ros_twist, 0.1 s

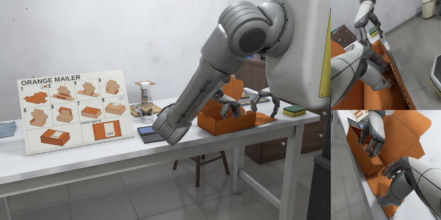R 499 -170 797, 12 12 -99, 73 67 17, 63, tips 12 11 134, 25 90 136, 7 91 135, -11 91 131. L 493 3 774, -9 -1 -100, -12 99 0, 28, tips 15 -29 135, 24 -71 135, 7 -75 138, -11 -71 131. Base. Camera -555 670 1263, 89 -31 -32, -34 -94 -3

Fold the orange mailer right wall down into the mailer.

right_twist: {linear: {x: 0.000, y: 0.000, z: 0.000}, angular: {x: 0.00, y: 0.00, z: 0.00}}
right_gripper: {position: 0.063}
right_thumb: {thumb_x: 0.000, thumb_y: 0.000, thumb_z: 0.000}
right_index: {index_x: 0.000, index_y: 0.000, index_z: 0.000}
right_middle: {middle_x: 0.000, middle_y: 0.000, middle_z: 0.000}
right_ring: {ring_x: 0.000, ring_y: 0.000, ring_z: 0.000}
left_twist: {linear: {x: -0.014, y: -0.089, z: -0.003}, angular: {x: 0.01, y: 0.07, z: 0.51}}
left_gripper: {position: 0.024}
left_thumb: {thumb_x: 0.000, thumb_y: -0.008, thumb_z: -0.009}
left_index: {index_x: 0.000, index_y: 0.000, index_z: 0.000}
left_middle: {middle_x: 0.000, middle_y: 0.000, middle_z: 0.000}
left_ring: {ring_x: 0.000, ring_y: 0.000, ring_z: 0.000}
cmd_vel: {linear: {x: 0.000, y: 0.000}, angular: {z: 0.00}}
